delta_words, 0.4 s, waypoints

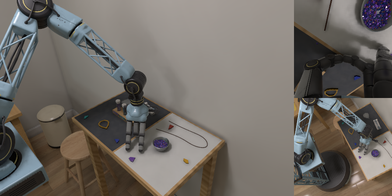R -75 751 826, 0 100 -1, -20 -1 -98, 0, tips 0 -11 159, 30 109 169, 0 7 162, -30 109 169. Base. Camera 766, -3 55 83, 100 5 0

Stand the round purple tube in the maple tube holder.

R right 25 up 43 near 22 ccw 2 open 1t500504498i500502498m500492495r500501499
